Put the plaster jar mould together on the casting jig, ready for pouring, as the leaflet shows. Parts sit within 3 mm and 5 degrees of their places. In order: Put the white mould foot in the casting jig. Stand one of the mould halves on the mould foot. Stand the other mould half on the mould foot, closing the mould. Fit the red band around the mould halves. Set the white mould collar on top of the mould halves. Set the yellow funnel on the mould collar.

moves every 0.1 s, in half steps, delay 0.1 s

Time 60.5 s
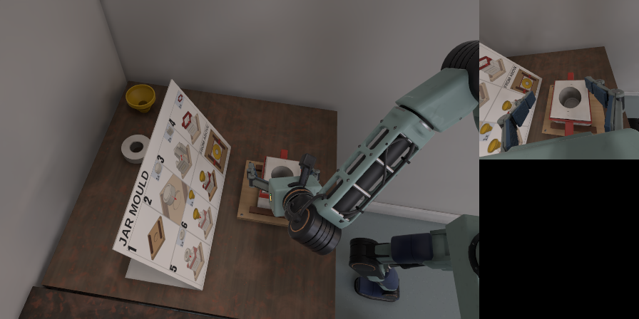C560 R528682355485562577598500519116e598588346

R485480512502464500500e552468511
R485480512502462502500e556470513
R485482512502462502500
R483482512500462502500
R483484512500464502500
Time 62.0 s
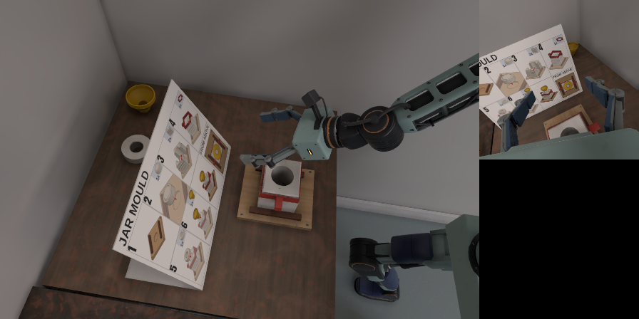C560 R514666366424558529535500594116e640576355

hold
hold
B501499500
B503497500
B506492500
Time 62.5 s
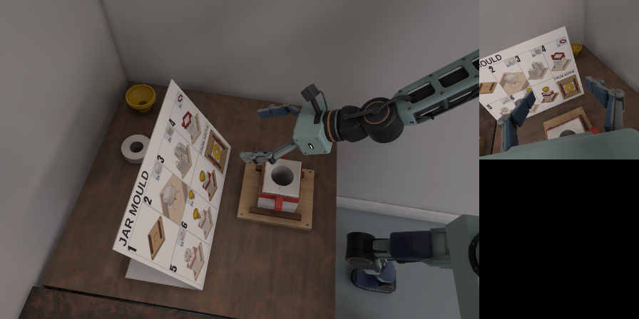C560 R513665366422557527532500595116e641576356

B509487500
B513481500
B517476500
B520473500
B522470500
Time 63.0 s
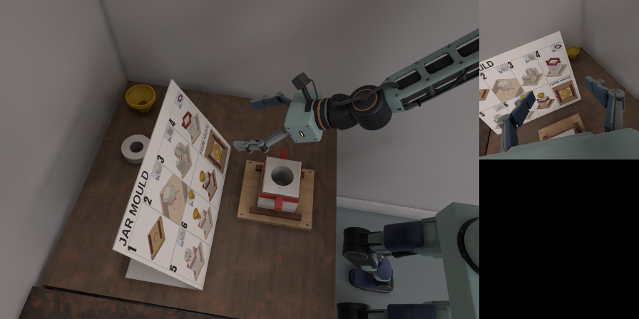C560 R508665377422557527533500595116e634576368

B524467500
B525465500
B526465500
B525465500
B524466500
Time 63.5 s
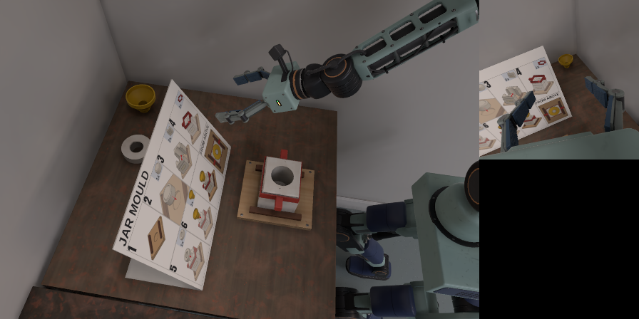C560 R497665398422557527532500595116e623576389

B523468500
B521471500
B519475500
B516478500
B512483500
